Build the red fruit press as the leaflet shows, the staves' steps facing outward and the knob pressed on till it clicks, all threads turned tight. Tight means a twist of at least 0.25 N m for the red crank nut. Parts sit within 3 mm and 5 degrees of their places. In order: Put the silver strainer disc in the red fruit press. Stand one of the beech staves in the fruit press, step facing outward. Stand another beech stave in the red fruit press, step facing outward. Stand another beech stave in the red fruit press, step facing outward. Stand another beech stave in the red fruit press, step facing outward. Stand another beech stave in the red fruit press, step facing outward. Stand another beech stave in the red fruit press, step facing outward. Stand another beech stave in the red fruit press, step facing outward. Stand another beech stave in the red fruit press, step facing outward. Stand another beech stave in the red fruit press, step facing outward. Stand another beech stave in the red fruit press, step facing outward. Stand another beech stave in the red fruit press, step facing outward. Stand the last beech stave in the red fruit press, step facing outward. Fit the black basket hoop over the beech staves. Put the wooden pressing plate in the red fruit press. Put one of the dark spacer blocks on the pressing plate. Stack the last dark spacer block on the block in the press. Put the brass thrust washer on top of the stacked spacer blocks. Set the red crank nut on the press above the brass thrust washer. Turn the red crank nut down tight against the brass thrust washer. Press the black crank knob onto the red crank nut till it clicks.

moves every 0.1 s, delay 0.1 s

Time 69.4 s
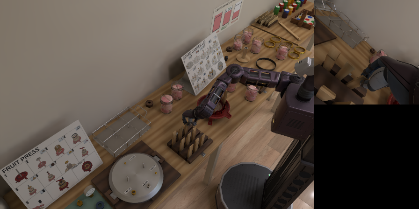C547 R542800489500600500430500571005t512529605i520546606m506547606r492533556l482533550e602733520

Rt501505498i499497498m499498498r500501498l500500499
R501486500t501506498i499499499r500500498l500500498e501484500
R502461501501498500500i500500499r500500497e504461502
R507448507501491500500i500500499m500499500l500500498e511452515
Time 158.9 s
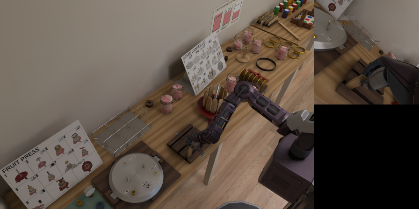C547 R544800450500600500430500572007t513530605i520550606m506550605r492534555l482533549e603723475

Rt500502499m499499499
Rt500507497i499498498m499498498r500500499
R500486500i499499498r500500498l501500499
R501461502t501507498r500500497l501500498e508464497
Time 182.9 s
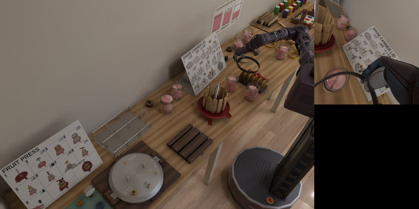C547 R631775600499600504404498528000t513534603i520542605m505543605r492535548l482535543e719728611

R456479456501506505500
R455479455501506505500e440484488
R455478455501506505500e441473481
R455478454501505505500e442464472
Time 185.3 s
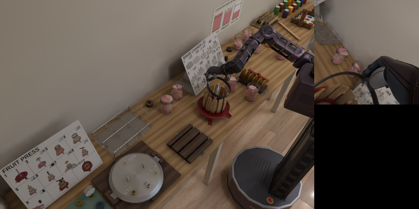C547 R577768547481598511415478548000t513534603i520542605m505543605r492536547l482535543e652708575

R501499499
R502503498500500501500
R504510498502500503500
R503516498
R501519499500500500500
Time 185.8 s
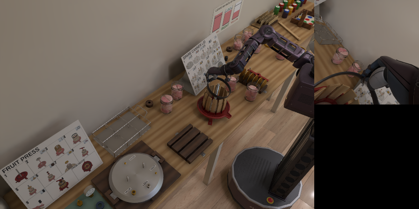C547 R577769547480597511415477548000t513534603i520542605m505543605r492536547l482535543e652709576

R498519500498500497500
R496517501496500494500
R495515502495500492500e496508498
R494512503495500491500e496506497
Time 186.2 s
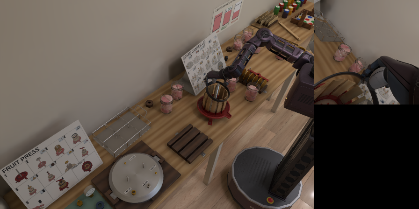C547 R577778547482598510415480548000t513534603i520542605m505543605r492536547l482535543e650714576

R495511502495500491500e496507497
R496510502495500492500e496508498
R496509501495500493500
R497509501496500493500
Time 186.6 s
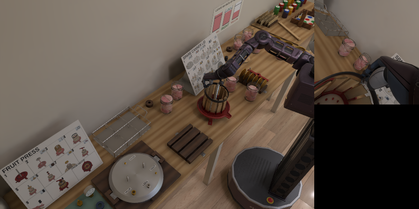C547 R575783549494600503413493549000t513534603i520542605m505543605r492536547l482535543e649717575

R499507499497500494500
R501504499
R502502498499500499500t509544461i491473481m497474478
hold
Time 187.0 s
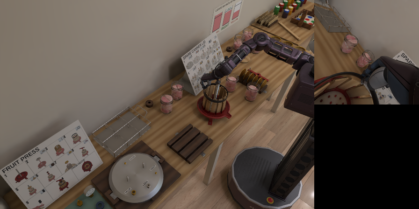C547 R574786549501600499413501550000t513534603i520542605m505543605r492536547l482535543e648719574

hold
R503504498
R503508498500500499500
R503512498499500497500
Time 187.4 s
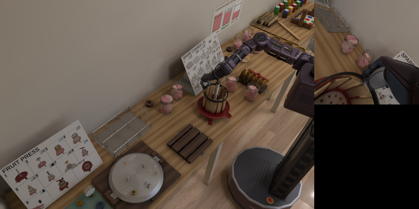C547 R574786549501600499413501549000t513534603i520542605m505543604r492536547l482535543e648720574

R502512498497500495500
R501512498496500493500
R501510498496500493500
R502507497
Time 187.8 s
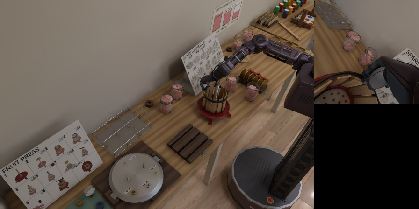C547 R574790549506600496413508549000t513534603i520542605m505543604r492536547l482535543e647723574

hold
hold
R502502497t507537474i493479487m498479484
Rt502514494i498492497m499492496
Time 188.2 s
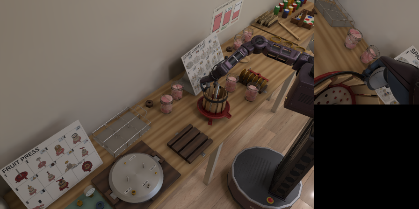C547 R574792549509599493414511549000t513535603i520542605m505543605r492536547l482535543e646724574

Rt500499500i500501500m500501500
Rt500497500i500503500m500503500
R502501499t500496500i500504500m501505500
Rt500494500i500508499m501507500r500500503l500500501
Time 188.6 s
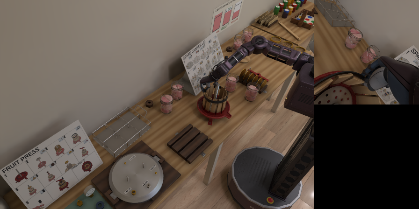C547 R574792549510599493414512549000t513533603i521544606m505544605r492536547l482535543e646724573

Rt500493501i499507499m500506500r500499503l500498505
Rt500494501i499504500m500503500r500498506l500499503
Rt500498501r500499503
Rt500501500r500500503l501499502
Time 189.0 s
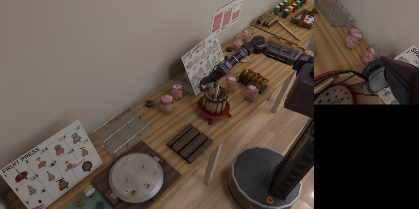C547 R575792549510599493414512549014t513525604i520552605m505552605r492535551l482533546e646724574

R500498499t500502500r500500502
R500488499r500499502l501499502
R500477499r500500502e503485500
R501471499l500500501e504481500
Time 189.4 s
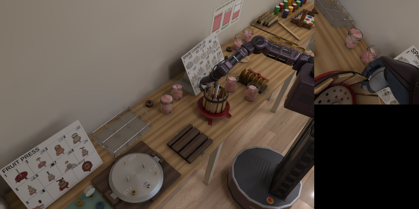C547 R574791549510599493414512549013t513526604i520552605m505552605r492534554l482532548e647724574

R501472499r500500501
R501481499t500501500
Rl500501501
hold
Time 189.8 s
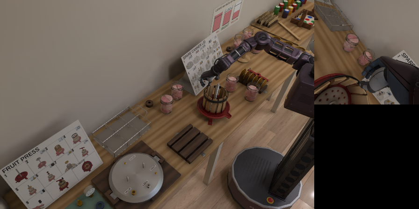C547 R575780549510599493414512549013t513527604i520552605m505552605r492534555l482532549e648717574

hold
hold
hold
hold
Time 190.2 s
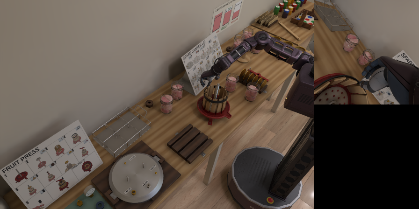C547 R575780549510599493414512549012t513527604i520552605m505552605r492534556l482533550e648717574

R497499479501500501500t500497500i500503500m500503500
R496499459501500502500
R504500449502501503500i500502500
R516500452502501503500e492499483
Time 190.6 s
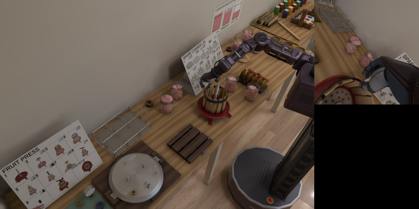C547 R573780542509599494414511549016t513525604i520554605m505554605r492534556l482533550e645717569

R529499461502501503500e498497494
R539499471502500503500e502490499
R545499485502500503500e508475502
R549500498502501502500e514464503
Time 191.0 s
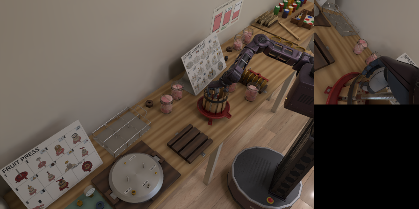C547 R583780525504600497414505550018t513524604i520555605m505555605r492534556l482533550e644715565

R546500515501501502500e518469511
R538500525501501502500
R523500521501501501500
R509500509
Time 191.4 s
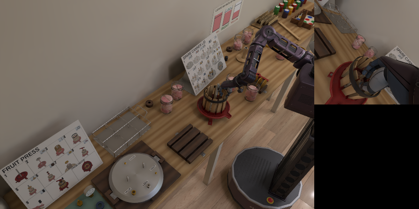C547 R599780527500600499414501551018t513524604i520555605m505555605r492534556l482533550e650704570

hold
R500500498
hold
hold
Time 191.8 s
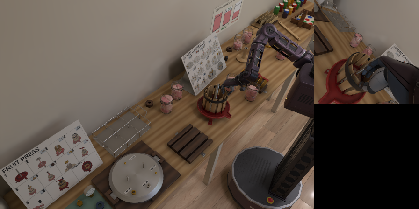C547 R603780531500600500414500552018t513524604i520555605m505555605r492534556l482533550e652703572

hold
R500500500
hold
hold
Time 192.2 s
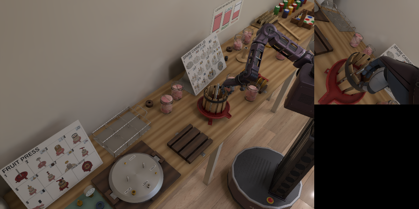C547 R603780532500600500414500552018t513524604i520555605m505555605r492534556l482533550e652703572

hold
R499509500
R498517500
R500517499
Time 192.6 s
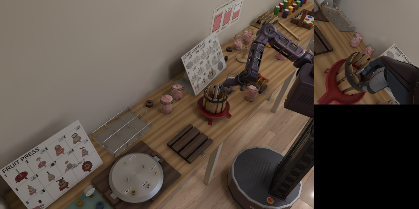C547 R603782532500600500414500552018t513524604i520555605m505555605r492534556l482533550e652704572

R502511498
R503511498
R502512498
Rt502499501
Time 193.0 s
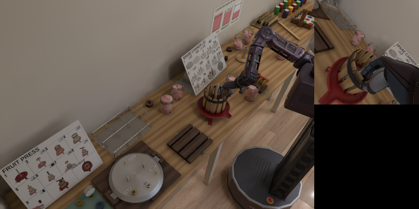C547 R603787532500600500414500552017t511525604i520555605m505555605r492534556l482533550e650708572

Rt501499501
R500503500
Rt501498501
hold
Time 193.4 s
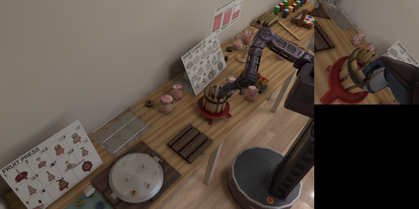C547 R604788531500600500414500552017t512525604i520555605m505555605r492534556l482533550e649709572

R500502500t501497501
R500494500
R500485499t501496501e505486499
R500477499t500498500
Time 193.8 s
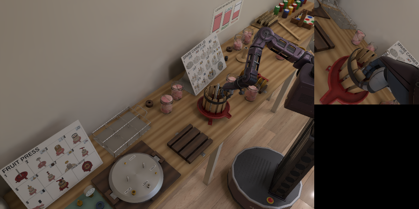C547 R604788531500600500414500552017t513524605i520555605m505555605r492534556l482533550e650709572

R501476498t499500499
R501485499t499501499
hold
R500499499t500501500
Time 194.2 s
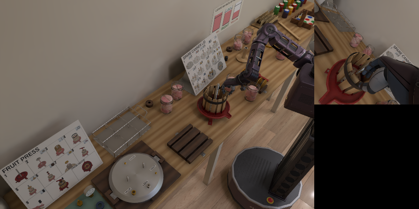C547 R604779531500600500414500552019t513523604i520555605m505555605r492534556l482533550e652703572

hold
hold
hold
hold
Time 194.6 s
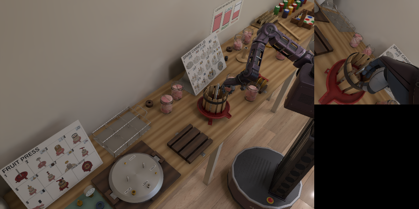C547 R604779531500600500414500552018t513524604i520555605m505555605r492534556l482533550e652703572

R503496517499500498500
R503493535497500495500
R493494547496500494500e525499531
R478497546496500493500
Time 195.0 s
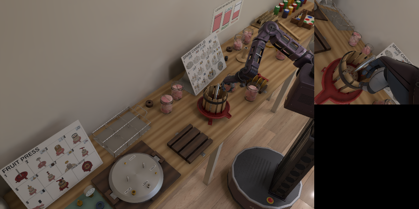C547 R604778538503600498415504552018t513524604i520555605m505555605r492534556l482533550e657702578

R461499533496500493500
R451500517496500493500
R447500495497500493500
R453500478497500494500
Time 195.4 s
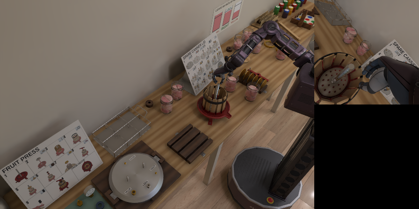C547 R591777552513599492416516551018t513524604i520555605m505555605r492534556l482533550e658707582

R471500478498500496500
hold
R500499497
hold
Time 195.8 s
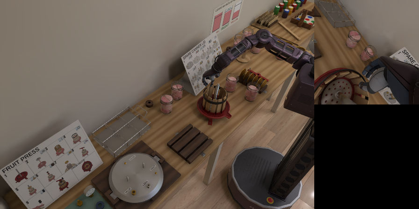C547 R578777547520597489417523551018t513524604i520555605m505555605r492534556l482533550e648713572

hold
hold
hold
R501500497
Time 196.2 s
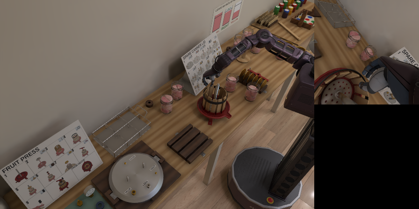C547 R579777547519597489417522551018t513524604i520555605m505555605r492534556l482533550e648713572

hold
hold
hold
R496499480501500503500t500493500i500507500m500507500e494495486
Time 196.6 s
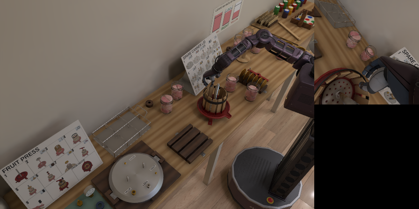C547 R579777546519597489417522551018t513524604i520555605m505555605r492534556l482533550e648713572

R495499461503500505500e489494475
R504499450504500506500e489499478
R517499453504501506500e494505490
R530499464504501507500e500498498
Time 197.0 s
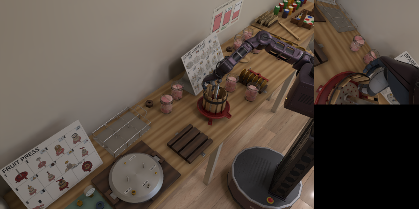C547 R578777534514599492416516551030t513518604i520561605m505561605r492534556l482533550e645711565

R541499475504500507500e505482497
R547499489503500506500e512467499
R548501502503501505500e515470504
R538507509502501504500
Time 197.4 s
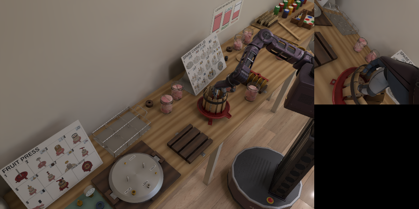C547 R592777523504600497415505552031t513517604i520562605m505562605r492534556l482533550e647705564

R525515511502501502500
R512523507
R505525502
R503517498500499500500
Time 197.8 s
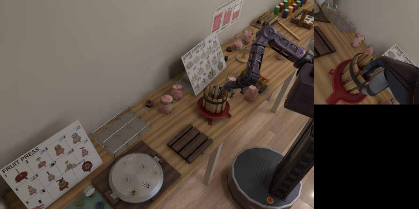C547 R603783527500600500415500553032t513517604i520562605m505562605r492534556l482533550e649703567

R504507497500498500500
R505501497
R505499497500499500500
R503499497500499500500
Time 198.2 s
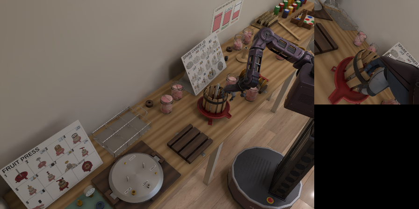C547 R605787526500600500415500552032t513517604i520562605m505562605r492534556l482533550e648706567

hold
R498500501
R496500505500499500500
R499500510500493500500
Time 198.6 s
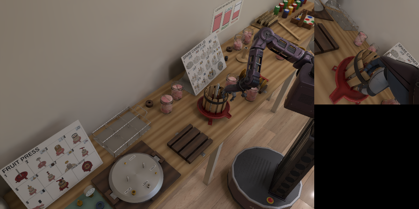C547 R605787526500600500414500551032t513517604i520562605m505562605r492534556l482533550e648706567

R505500514500486500500e513502524
R509499516500483500500e518506532
R509499516500483500500e520510534
R508499509500489500500e514508522
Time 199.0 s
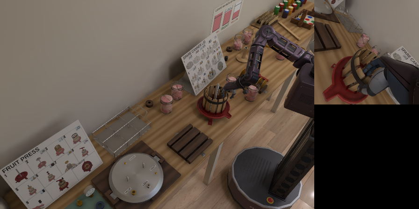C547 R606787530500600500408500540032t513517604i520562605m505562605r492534556l482533550e652707576

R506500501
R506500497
R505500497
hold
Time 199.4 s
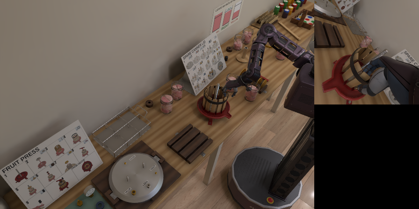C547 R609787534500600500404500528032t513517604i520562605m505562605r492534556l482533550e656709581

hold
R497500499
R493499501500498500500
R494499508500492500500
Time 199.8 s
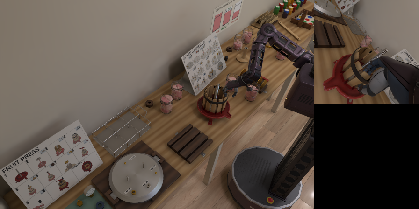C547 R609787534500600500404500528032t513517604i520562605m505562605r492534556l482533550e656710581

R498499515501486500500
R500500518500483501500
R501500517500483501500
R502500511500489500500
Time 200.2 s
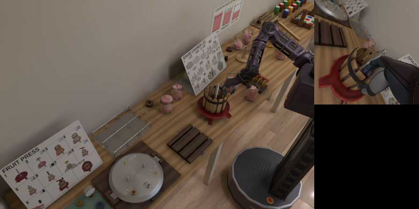C547 R608787539500600500401500512032t513517604i520562605m505562605r492534556l482533550e662710587

R504500504
R505500500
R506499500500500500500e503497501
hold
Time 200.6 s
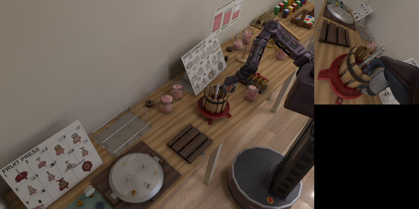C547 R609787542500600500400500502032t513517604i520562605m505562605r492534556l482533550e666710591

hold
R496500497
R493499496
R494492497
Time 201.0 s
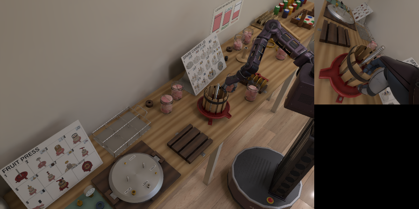C547 R610787542500600500400500502032t513517604i520562605m505562605r492534556l482533550e666709591

R498483498
R500478499
R501479499
R500487499
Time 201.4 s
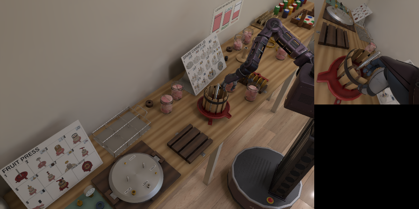C547 R608782542500600500400500502032t513517604i520562605m505562605r492534556l482533550e667705590

hold
hold
hold
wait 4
R490499516500500498500t500505500i500495500m500496500e504495500
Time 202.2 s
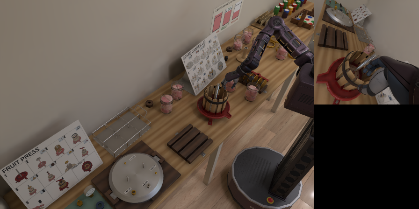C547 R608778542500600500400500502032t513517604i520562605m505562605r492534556l482533550e668703589

R478499531500500495500e504494500
R467499533500500494500t500505500i500495500m500496500e496504499
R460500524500500494500t500501500i500499500e485515496
R454500510501500493500t501514496i499493498m500494498r500500499l500500499e474518487
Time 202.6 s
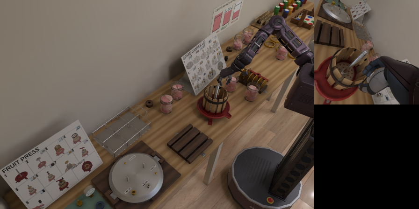C547 R601778552505600499400506502023t513522604i520557605m505558605r492534556l482533550e668702589

R453500497501500493500t500502500i500498500m500497500r499500500l500499500e467517477
R457500481500499494500t501515495i499492498m500493498r500500499l500500499e463521471
R463500470500500494500t499495502i500502501m500502501r500500501l501500500e465523468
R474502464501500494500m500502501
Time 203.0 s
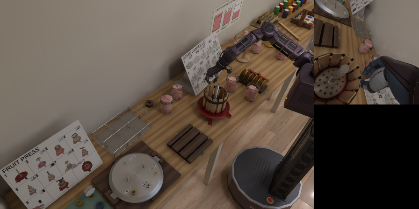C547 R583778552516599499401516502010t513530603i519552605m505553604r491534555l482533550e656710582

R484504464501500495500i501504501l500500501
R494503476
R499501489
hold
